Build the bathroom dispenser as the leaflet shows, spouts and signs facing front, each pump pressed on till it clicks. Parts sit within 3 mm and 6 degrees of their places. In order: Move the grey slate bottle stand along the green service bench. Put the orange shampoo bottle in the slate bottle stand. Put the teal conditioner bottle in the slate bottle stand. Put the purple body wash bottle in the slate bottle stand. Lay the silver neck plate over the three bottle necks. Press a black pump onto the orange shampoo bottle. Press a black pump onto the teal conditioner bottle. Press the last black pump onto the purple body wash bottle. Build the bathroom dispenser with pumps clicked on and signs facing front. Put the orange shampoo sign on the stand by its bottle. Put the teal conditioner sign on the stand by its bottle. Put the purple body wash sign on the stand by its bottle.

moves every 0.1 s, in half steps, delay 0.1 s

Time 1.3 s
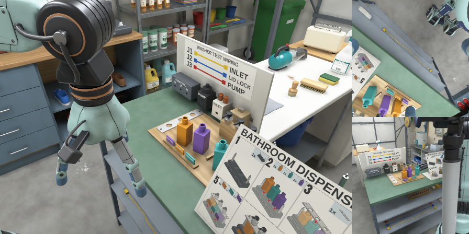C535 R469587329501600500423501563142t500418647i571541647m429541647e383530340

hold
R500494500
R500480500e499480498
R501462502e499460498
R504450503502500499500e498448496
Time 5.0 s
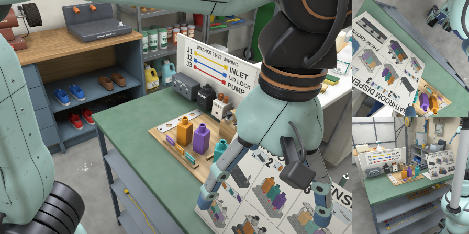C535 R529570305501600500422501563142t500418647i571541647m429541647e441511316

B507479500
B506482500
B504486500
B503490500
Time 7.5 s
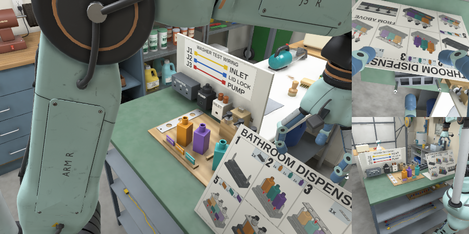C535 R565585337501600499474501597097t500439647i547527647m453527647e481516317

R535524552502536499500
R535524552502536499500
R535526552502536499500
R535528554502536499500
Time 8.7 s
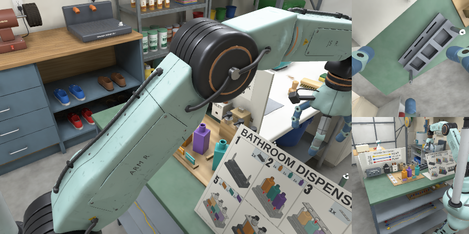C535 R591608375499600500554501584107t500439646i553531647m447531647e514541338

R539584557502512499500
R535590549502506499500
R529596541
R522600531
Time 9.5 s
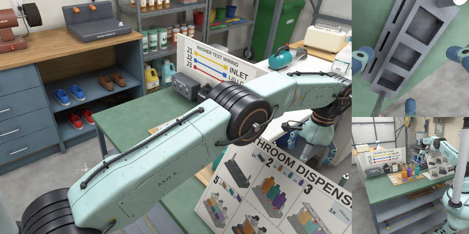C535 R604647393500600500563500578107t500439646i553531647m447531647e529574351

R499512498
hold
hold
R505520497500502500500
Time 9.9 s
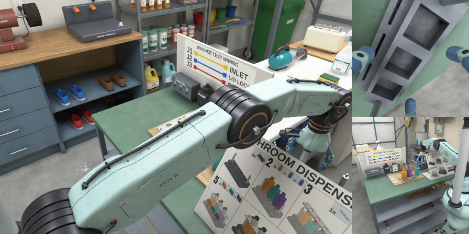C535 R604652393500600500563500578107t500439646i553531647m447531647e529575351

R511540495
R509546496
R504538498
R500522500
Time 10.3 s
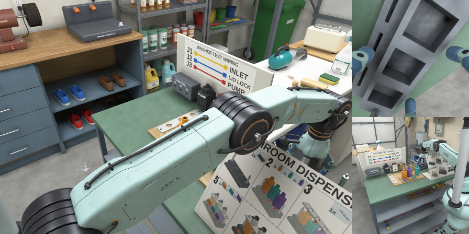C535 R606659392500600500563500577107t500439646i553531647m447531647e531579351

R500508500
hold
hold
Rt500509500i496498500m504498500
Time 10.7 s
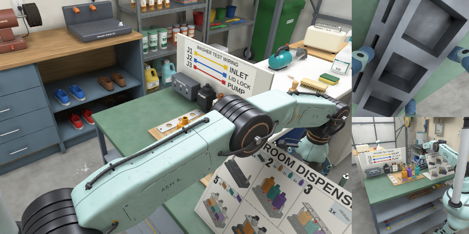C535 R606662392500600500563500577107t500439646i553531647m447531647e531581351

hold
Rt500506500i496498500m504498500
Rt500500501i496498500m504498500
Rt500499500i496497500m504498500
Ri496497500m504497500
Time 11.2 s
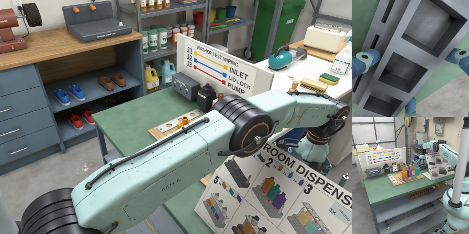C535 R606662392500600500563500577095t500447646i549529647m451529647e531581351

Rt500502500i496497500m504497500
Rt500503500i496497500m504497500
Rt500504500i496497500m499500500
Rt500504500i496497500
Rt500499500
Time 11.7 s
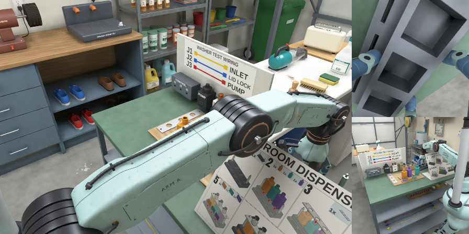C535 R606662392500600500563500577088t500448647i545527647m455527647e531581351

Rt500499500
hold
Ri496497500
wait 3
Ri497496500
hold
Rt500501500i500498500m501499500
Rt500514499i484489497m517490498
Rt500527495i468480490m533480491
R500498500t500535490i459474482m540475484
R497488499t500536489i469474485m530476487
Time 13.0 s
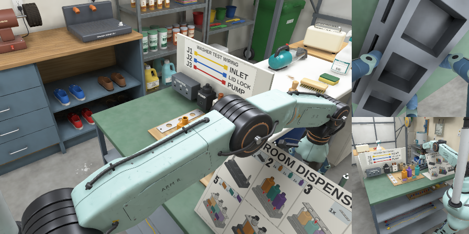C535 R606662392500600500564500577074t500451647i534525646m465525646e531581351

R496476497t500543485i477471486m523473487
R496466496t500541487i483471488m516472489
R496460497i485470488m515471489
R496462497498500501500
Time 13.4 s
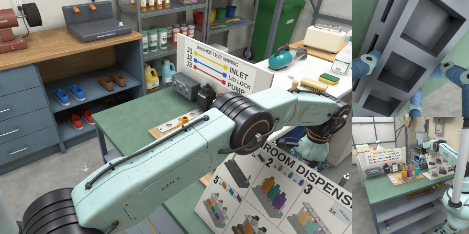C535 R605661392500600500563500577060t500451647i521524643m477524644e530578351

Ri487469488m514471489
Ri488469488m513471489
R497492499i488469489m511471490
R497488499i489469489m510471490
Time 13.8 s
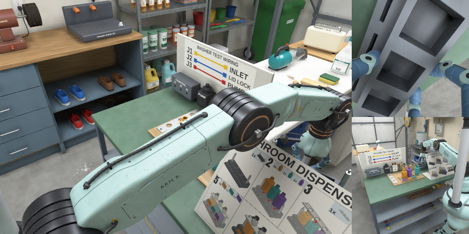C535 R605656392500600500563500577060t500449647i522522644m477522644e530576351

R491472495t500543486i490469489m509470490
R487452491i491468489m508470490
R482430486i492468490m507470491
R479420484i494468490m507471491
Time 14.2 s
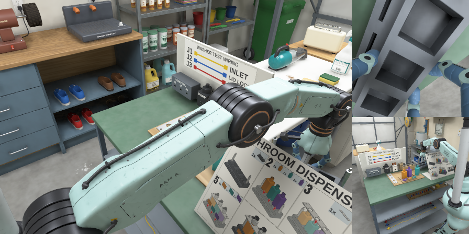C535 R604652391501600500563499577060t500448647i522521644m476520644e529572350

R475412486i495468490m506470491
R471410487
R473416491
R474426493
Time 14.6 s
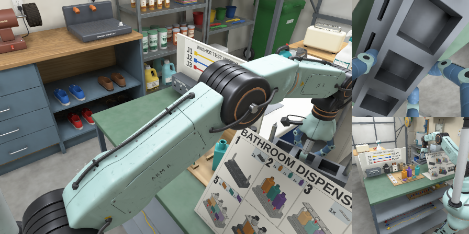C535 R599635388501600501564499577060t500446647i522519644m476519644e523558347

R479442495
R485460496
R492476497
hold
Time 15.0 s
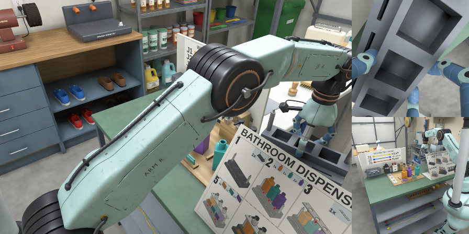C535 R595623387501600501563499577060t500446647i522519644m476519644e519551345

hold
R499492498496500502500
hold
B500501500
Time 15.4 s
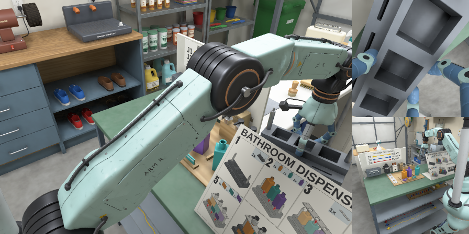C535 R595623387500600500563500577060t500446647i522519644m476519644e519551345

B501505500
Rt500545486i494470490m505471491 B503511500
R494490501 B505516500
B506521500
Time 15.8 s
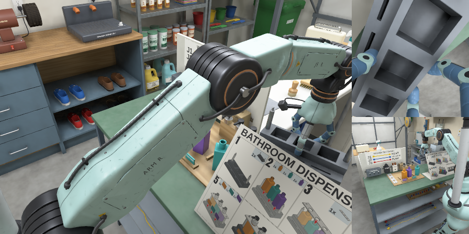C535 R594623388500600500563500577060t500446647i522519644m476519644e518552347

B507525500
B507528500
B508531500
B509534500
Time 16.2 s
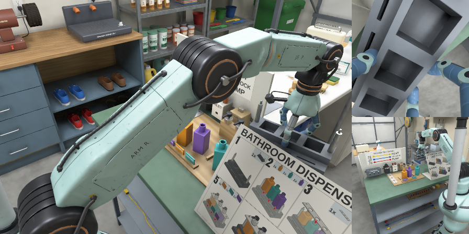C535 R587623398500600500563500577060t500446647i522519644m476519644e511551356

B510536500
B510536500
B510535500
B509534500
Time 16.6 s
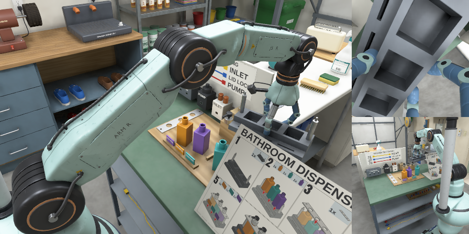C535 R577623411500600500563500577060t500446647i522519644m476519644e501551369

B509533500
Ri495470491m504472492 B508529500
B507526500
B506522500
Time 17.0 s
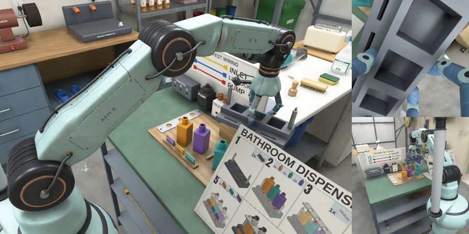C535 R568623423500600500563500577060t500446647i522519644m476519644e493551381

B504517500
B503512500
B502507500
hold
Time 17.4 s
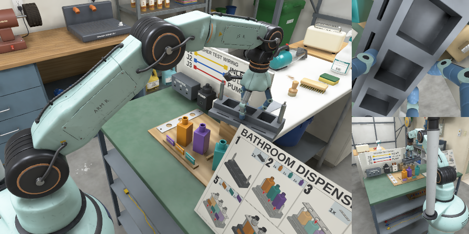C535 R563623430500600500563500577060t500446647i522519644m476519644e488551388

hold
hold
hold
hold
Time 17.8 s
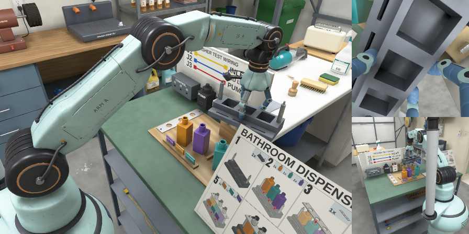C535 R564623430500600500563500577060t500446647i522519644m476519644e488551388

hold
hold
R477492511
R452492528
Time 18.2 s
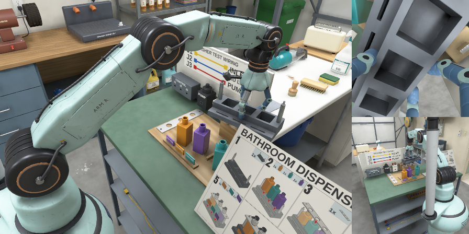C535 R563623430500600500563500577060t500446647i522519644m476519644e487551388

R426490543498504501500
R411490550
R406492553496506502500
R404494554497508504500
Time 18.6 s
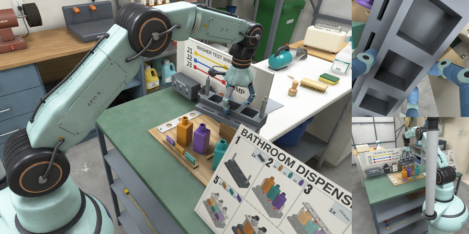C535 R550623439501600500565500576060t500446647i522519644m476519645e479544391

R407494555499508503500
R408492554499508503500
R407490555497508504500
R405492556497508504500
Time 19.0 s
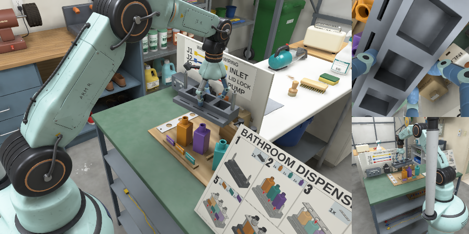C535 R529624452501600500570500572060t500446647i522519644m476519645e468537394

R408494554499508503500
R408496552499508503500
R408496552497508504500
R408500554497508504500
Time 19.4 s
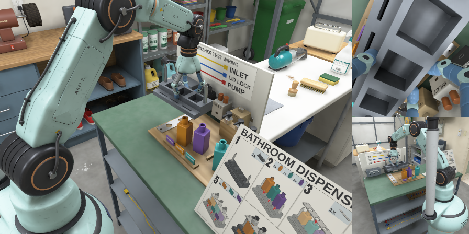C535 R508625464500600499574500567060t500446647i522519644m476519645e459535399

R407506555499506503500
R410510553499506503500
R412518552499506503500
R414528551499504503500
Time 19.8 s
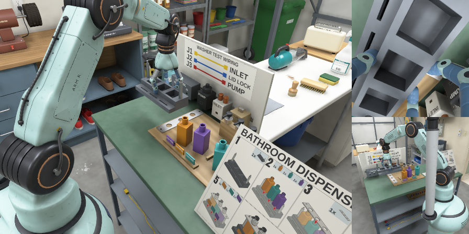C535 R491627475500600499577501563060t500446647i522519644m476519645e451536405

R418542547
R429552542499502503500
R444568532
R461572521
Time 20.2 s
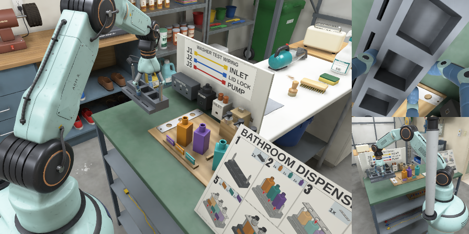C535 R472637487499600499579501561060t500446647i522519644m476519645e445541413

R480562510
R494544501
R501520497
R501498497
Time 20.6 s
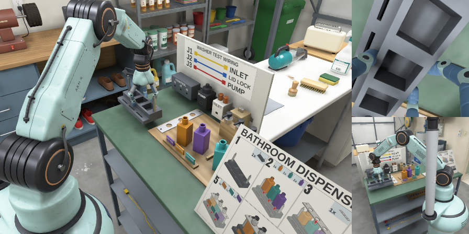C535 R465654492499600499580501561060t500446647i522519644m476519645e444548420

hold
hold
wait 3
R500490496
hold
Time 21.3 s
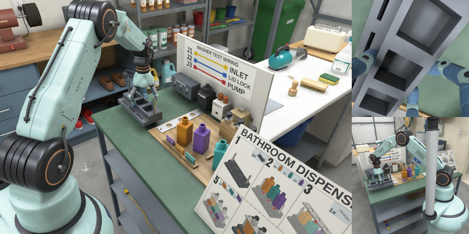C535 R465655491499600499579501561060t500446647i522519644m476519645e444548420

hold
hold
R500498504
R501508506
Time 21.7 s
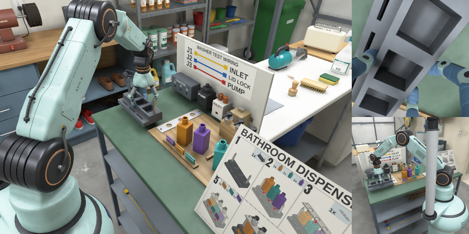C535 R465655491499600499579501561060t500446647i522519644m476519645e444548420

R500514504
R500512500
R499506498
R499502498
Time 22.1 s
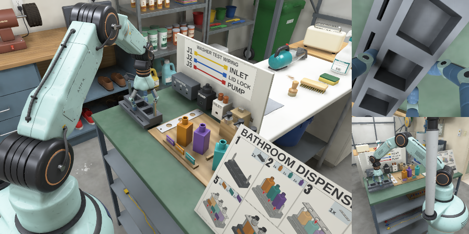C535 R465659492499600499579501561060t500446647i522519644m476519645e445551422

R499500498
R499498498
R501498497
hold
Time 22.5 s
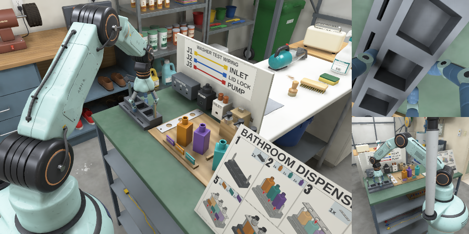C535 R465661492499600499579501561060t500446647i522519644m476519645e445552422

R499492498
hold
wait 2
R499500498500498500500t500524496i495486497m505488497
Rt500499500i499500500m501500500
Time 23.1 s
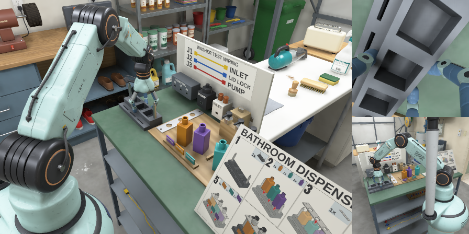C535 R465662492499600499579501561060t500446647i522519644m476519645e445552423

Rt500498500i502501500m498501500
Rt500496500i504501500m496501500
Rt500491500i517506501m483506501
Rt500483500i533514501m469513501
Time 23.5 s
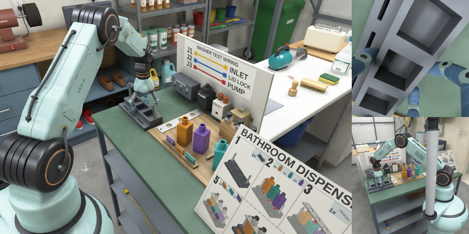C535 R465662492499600500579501561065t500443646i523522645m474521645e445552423

R500500500t500490500i533512500m472512500
Rt500500499i517505500m486505500
Rt500508500i503499500m498500500
Rt500508500
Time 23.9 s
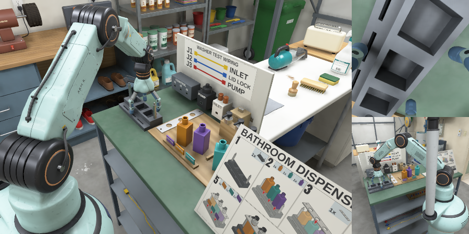C535 R465662492499600499579501561116t500431647i556533646m445532646e445552423

R500492500
R499478498
R499470498
R499468498
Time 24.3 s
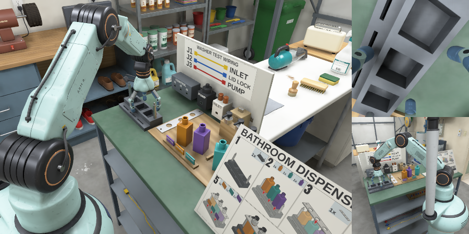C535 R465660492499600499579501561108t500438646i554531647m446531646e445551422

R500476500
R500490500
R500498500
hold
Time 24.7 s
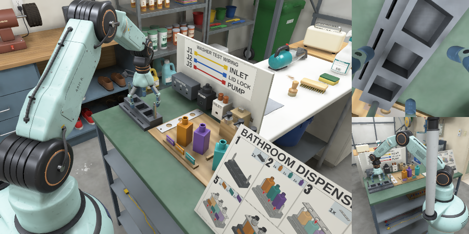C535 R465655492499600499579501561108t500439646i554531647m446531646e444549420

hold
hold
hold
R499502503
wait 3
R504476494t500509500i490494500m510494500
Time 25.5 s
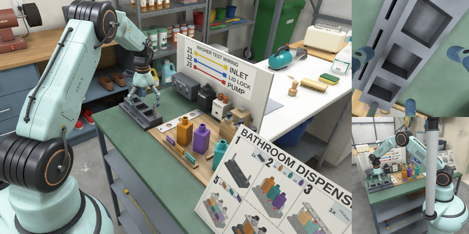C535 R465655492499600499579501561108t500439646i554531647m446531646e444549420

R507452483
R512442461500490500500t500508500i490494500m510494500
R520444441500478500500t500505500i490494500m510494500
R524454439500470500500t500505500i490494500m510494500
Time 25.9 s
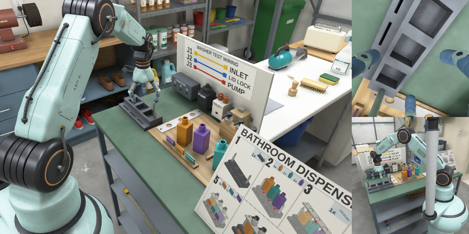C535 R466647488499600500577501564087t500447647i544526647m456526647e444543415

R524466446500468500500t500506500i490494500m510494500
R525478452498468501500t500511500i490494500m510494500
R524482455498466501500t500512500i490494500m510494500
R522484458500466500500t500512500i496497500m504497500
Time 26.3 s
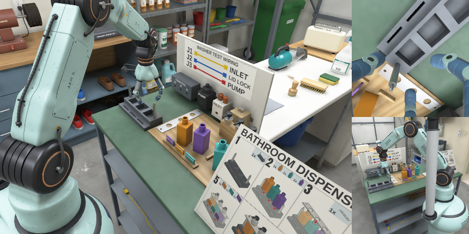C535 R472639475499600500560501580063t500456647i532519647m468519647e445533405

R523486460499466498500t500512500i496497500m504497500
R524488463499466498500t500503499i495497498m505497498
R525490465500468500500t500512496i481489493m519489493
R526490467500468500500t500504499i495498499m505498499
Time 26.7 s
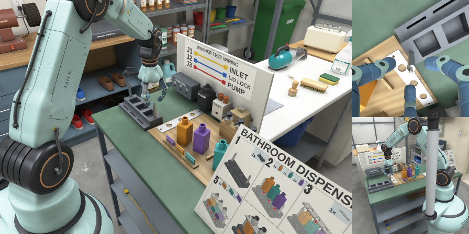C535 R477636466500600500536500593043t500469646i526514646m475514646e446529398

R526490467498466501500t500513496i488493495m512493495
R526490467498466501500t500497503i508505504m492505504
R528492466500466500500
R531492469499468498500t500494503
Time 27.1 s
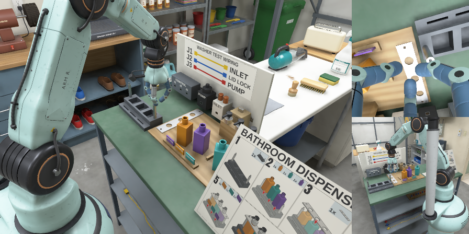C535 R482634460499600500515500599019t500479643i514508642m486508642e447526393

R533490468499468498500
R533492468500466500500
R539492465500466500500
R545492464500468500500
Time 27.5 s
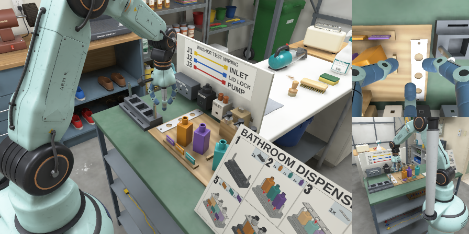C535 R489632451500600500486500599038t500473647i523514647m477513647e448525389

R551492464500468500500
R558492460500472500500
R561496461499482498500
R552504470499490498500
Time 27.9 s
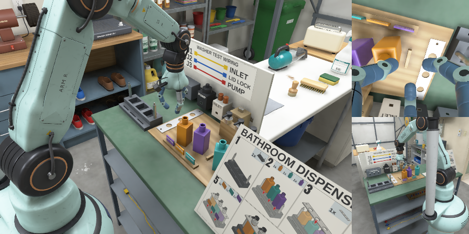C535 R501630443500600501463499593038t500473647i524514647m477513647e452524385

R533510481
R516506492
hold
hold
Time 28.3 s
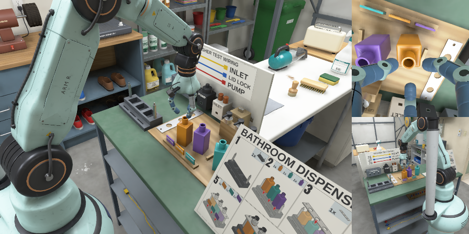C535 R509631438500600500459500591038t500473647i524514647m477513647e456525385

hold
R501520497500502500500
R501538497
R501540497
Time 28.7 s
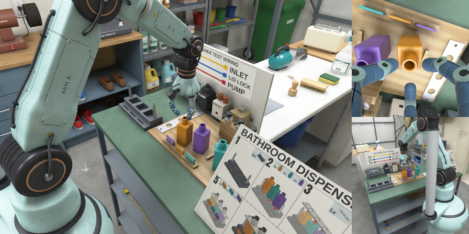C535 R509634438500600500460500591038t500473647i524514647m477513647e456526385

R500532500
R500520500
hold
hold
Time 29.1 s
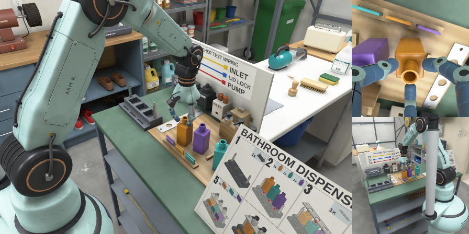C535 R509640438500600500460500592038t500473647i524514647m477513647e458528387

hold
Rt500506500i495497500m505497500
hold
Rt500506500i495497500m505497500
Rt500506500i495497500m505497500
